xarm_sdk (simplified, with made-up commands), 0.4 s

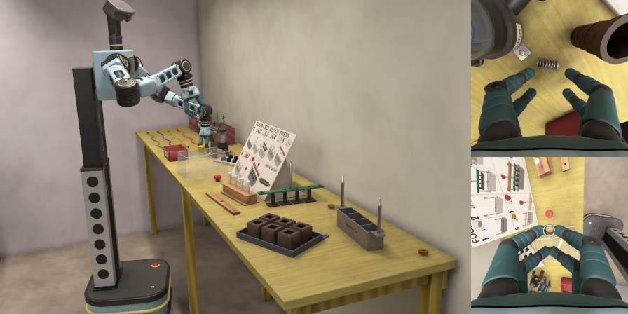R 422 -292 318, 26 -5 -96, -96 -11 -26, 11, tips 19 -14 131, 19 13 131, -19 6 128, -19 -6 128. L 473 246 40, -1 0 -100, -38 -92 1, 44, tips 19 30 131, 19 -30 131, -19 -30 131, -19 30 131. Base. Camera 400 -2317 622, 9 97 -24, 99 -10 -4
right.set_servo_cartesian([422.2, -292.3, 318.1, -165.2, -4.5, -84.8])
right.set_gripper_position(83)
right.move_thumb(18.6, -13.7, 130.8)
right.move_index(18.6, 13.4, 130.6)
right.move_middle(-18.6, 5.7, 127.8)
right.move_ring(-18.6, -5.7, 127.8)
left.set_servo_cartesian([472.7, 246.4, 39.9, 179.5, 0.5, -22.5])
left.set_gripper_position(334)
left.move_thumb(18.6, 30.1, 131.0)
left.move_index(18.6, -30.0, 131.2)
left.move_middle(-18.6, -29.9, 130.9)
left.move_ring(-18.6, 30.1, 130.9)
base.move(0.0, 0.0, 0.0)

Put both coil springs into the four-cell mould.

right.set_servo_cartesian([422.0, -292.5, 318.0, -165.2, -4.5, -84.8])
right.set_gripper_position(0)
right.move_thumb(18.6, -2.1, 126.4)
right.move_index(18.6, -8.0, 120.0)
right.move_middle(-18.6, -5.0, 122.4)
right.move_ring(-18.6, 5.0, 122.4)
left.set_servo_cartesian([476.3, 244.9, 11.5, 179.9, 0.0, -22.5])
left.set_gripper_position(338)
left.move_thumb(18.6, 30.3, 130.8)
left.move_index(18.6, -29.9, 131.1)
left.move_middle(-18.6, -30.0, 130.9)
left.move_ring(-18.6, 30.2, 130.9)
base.move(0.0, -0.1, 0.0)
